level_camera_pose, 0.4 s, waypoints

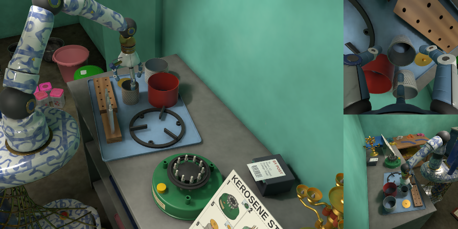R -146 935 1234, 0 100 -1, -32 1 95, 91, tips 0 -54 146, 46 27 147, -47 27 147. Base. Camera 1052, 3 68 74, 100 -4 0
R464734558500600499468501595091t500500500i500500500m500500500 B500500500

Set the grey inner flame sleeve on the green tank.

R464735559500600500468500595091t500501500
